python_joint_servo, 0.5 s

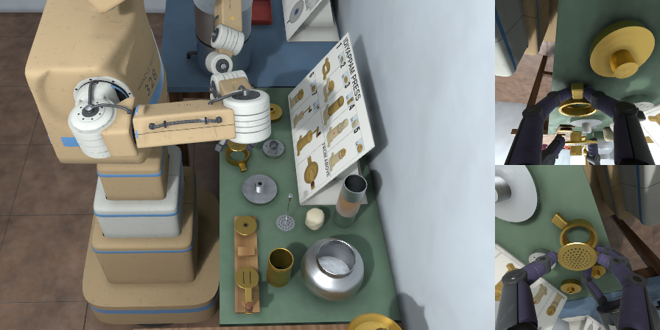R joints 97 2 -117 112 -51 -16 44, 310 -18 75, 14 25 -96, -88 48 0, 55, tips 0 -36 146, 0 35 146. L joints 73 25 -113 114 -33 -31 -3, 296 39 16, 15 -49 -86, 95 30 0, 13, tips 0 15 145, 0 -14 146. Torso joints 493. Base. Camera 278 -942 1219, 4 59 -80, 100 -3 3
right.servo_j([1.698, 0.032, -2.047, 1.952, -0.883, -0.280, 0.771])
right.gripper.move(0.055)
right.move_thumb(0.000, -0.036, 0.146)
right.move_index(0.000, 0.035, 0.146)
left.servo_j([1.273, 0.434, -1.972, 1.995, -0.572, -0.543, -0.049])
left.gripper.move(0.013)
left.move_thumb(0.000, 0.015, 0.145)
left.move_index(0.000, -0.014, 0.146)
torso.move(0.493)
base.move(0.000, 0.000, 0.000)

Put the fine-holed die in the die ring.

right.servo_j([1.664, 0.034, -2.066, 1.931, -0.848, -0.307, 0.700])
right.gripper.move(0.040)
right.move_thumb(0.000, -0.033, 0.145)
right.move_index(0.000, 0.029, 0.146)
left.servo_j([1.271, 0.433, -1.973, 1.992, -0.571, -0.542, -0.051])
left.gripper.move(0.000)
left.move_thumb(0.000, 0.008, 0.143)
left.move_index(0.000, -0.003, 0.142)
